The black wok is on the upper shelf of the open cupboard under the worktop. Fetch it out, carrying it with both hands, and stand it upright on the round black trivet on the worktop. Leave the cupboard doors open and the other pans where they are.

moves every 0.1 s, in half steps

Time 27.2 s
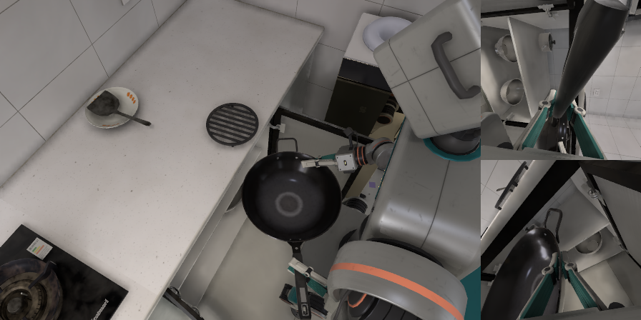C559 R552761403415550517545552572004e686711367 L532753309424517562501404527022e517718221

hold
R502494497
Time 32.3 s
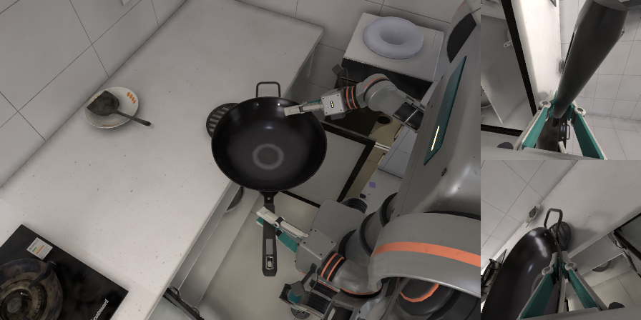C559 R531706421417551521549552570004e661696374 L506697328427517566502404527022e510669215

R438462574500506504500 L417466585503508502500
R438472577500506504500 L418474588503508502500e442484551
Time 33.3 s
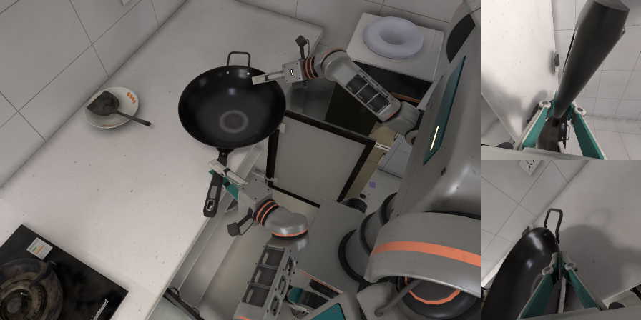C559 R507705452418550527554552566004e630705396 L476697362432517571504404527022e492665237

R480536528 L480540532503502499500
R491532511 L493536515
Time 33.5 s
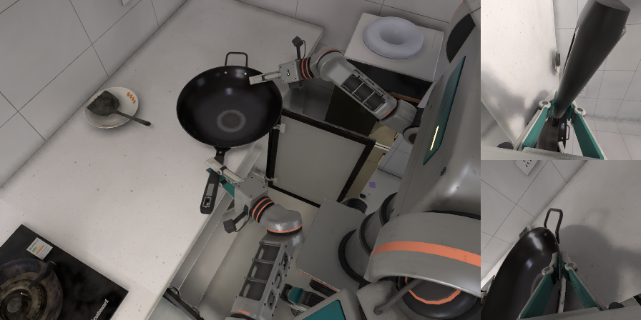C559 R505709455418550527554552566004e629704398 L474700364432517572504404526022e492666240

R496522502 L499526506
R500512500 L503514502
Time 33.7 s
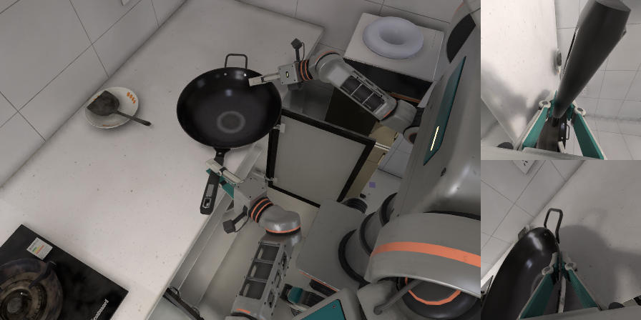C559 R505711455418550527554552566004e629704399 L474702365432516572504404526022e492667241

hold
R500502496499498502500 L503504499
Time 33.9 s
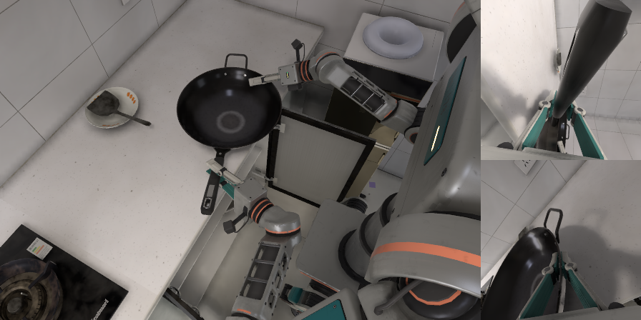C559 R505711455417549528553552566004e630704399 L474702365433516572505404526022e492667241

hold
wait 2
R499504497497498501540 L502506501500500500540
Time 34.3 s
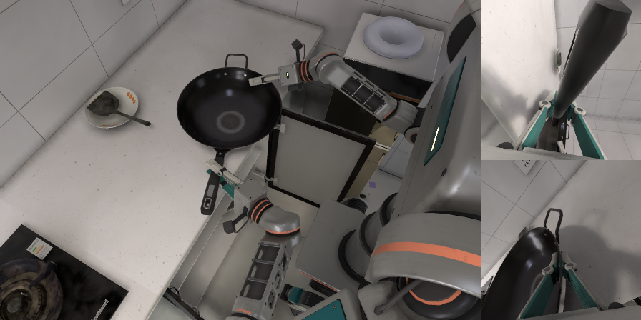C559 R505711455417549528553552566004e630704399 L474702365433516572505403526022e492667241

R499504497497498501540 L502506501500500500540
R499504497497498501540 L502506501500500500540
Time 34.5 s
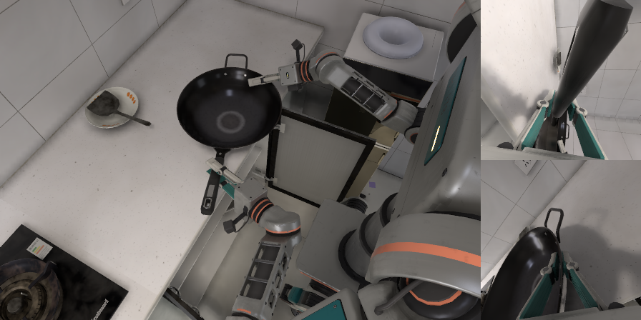C559 R505711455417549527553553566019e630704399 L474702365433516572505403526038e492668241

R500506500498498499540 L499506497500500500540
R502506501500500500539 L500504496500500500519
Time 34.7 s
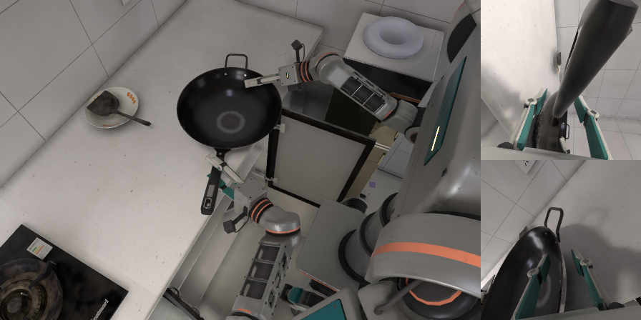C559 R505711455417549526553553566053e630704399 L474702365433516572505403526064e492668241

hold
R500502500500500500500
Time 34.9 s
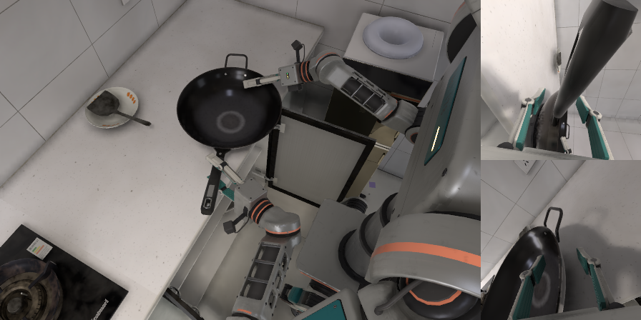C559 R505711455417549527553553566070e630704399 L474702365433516572505403526070e492668241

hold
R502498501 L502500497
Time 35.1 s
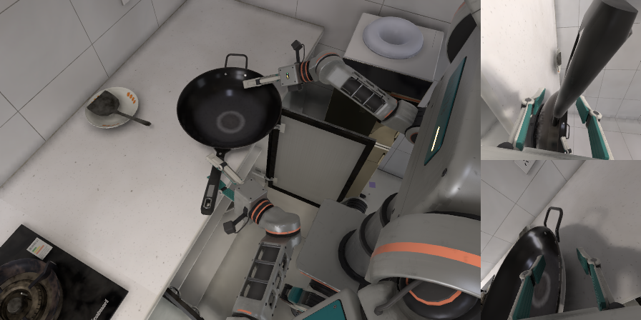C559 R505711455417549527553553566070e630704399 L474703365433516572505403526070e492668241

R514490497 L516498482
R526478492 L534492464
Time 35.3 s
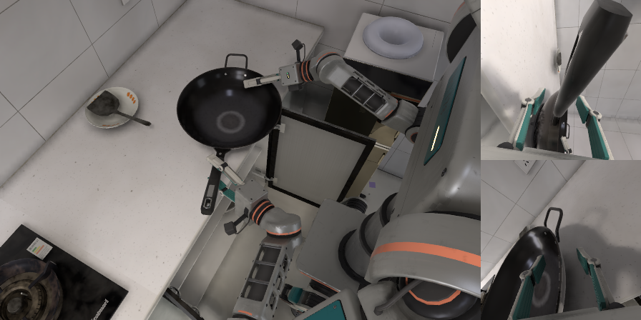C559 R506711455417549526553553566070e630704399 L475702363433516572505403526070e492668240

R542460489 L556486440
R555440487 L571480424e522494441
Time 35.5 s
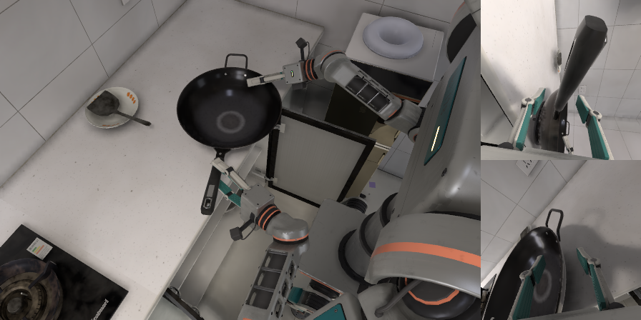C559 R509708454417549527553553566070e632704399 L480701359433516572505403526070e494668237

R565420491 L582476412e528492432
R571404495 L588472407e531492430
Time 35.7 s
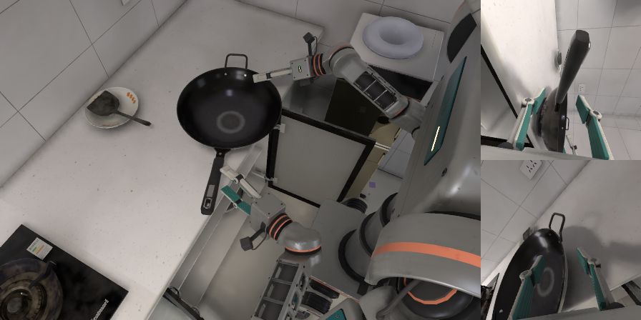C559 R514701453417549527553553566070e635704398 L486700352433516572505404526070e496667232

R571396504 L587472413e536494435
R567400509e510496530 L580474420e534496441
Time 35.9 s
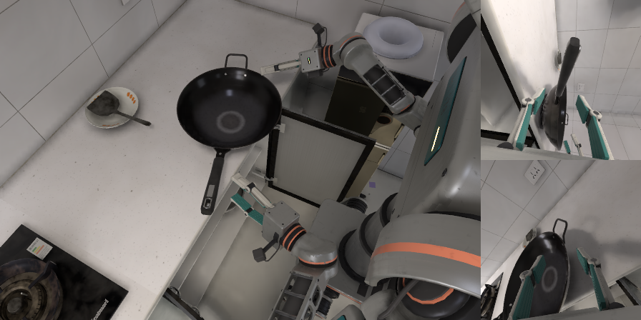C559 R520693453417549527553553566070e637704399 L493697345433516572505404526070e498666226

R557412514 L566478435
R545426514 L551482447
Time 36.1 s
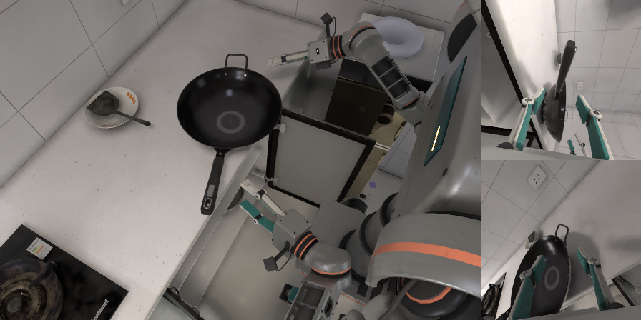C559 R524686454417549526553553566070e638704402 L499696340433516572505404526070e501666222

R529450511 L534488467
hold
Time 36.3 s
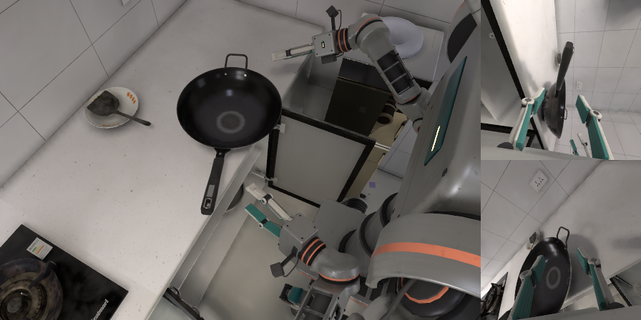C559 R527682455417549526553553566070e638704405 L501695337433516572505404526070e503665220

hold
hold
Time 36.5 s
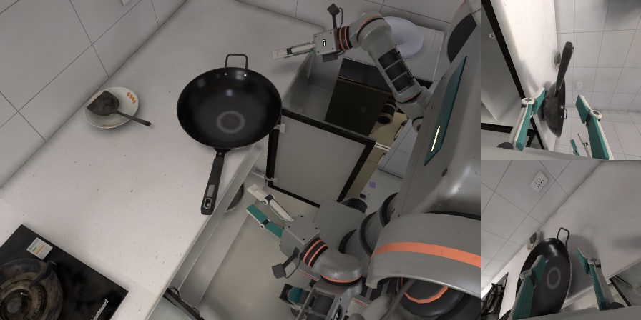C559 R527682455417549526553553566070e638703406 L502695337433516572505403526070e503666219

hold
hold
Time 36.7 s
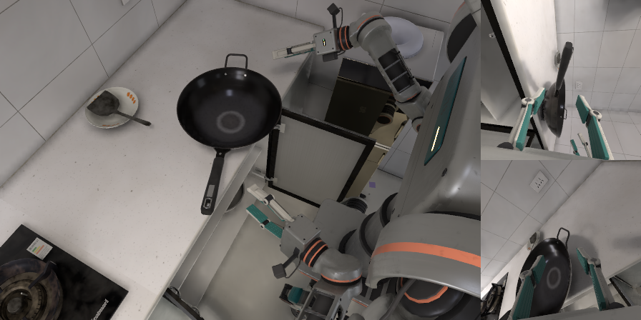C559 R527682455417549526553553566070e638703406 L502695337433516572505403526070e503666219

L500500500
hold
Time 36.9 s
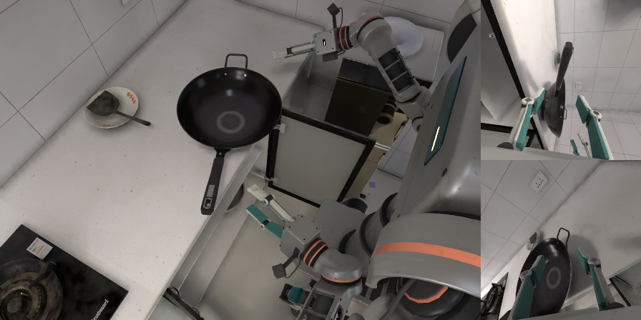C559 R527682456417549526553553566070e638703406 L502695337433516572505403526070e503666219

hold
hold
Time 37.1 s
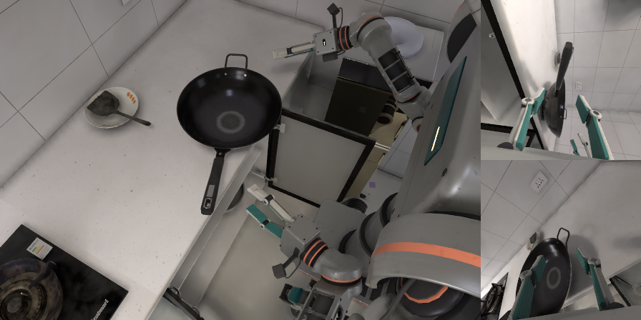C559 R527682456417549526553553566070e638703406 L502695337433516572505403526070e503666219

hold
hold
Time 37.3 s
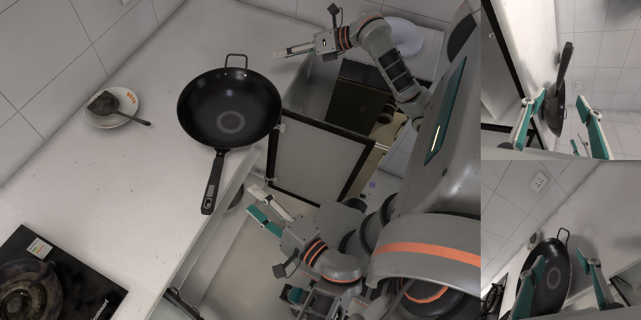C559 R527682456417549526553553566070e638703406 L502695337433516572505403526070e503666219

done
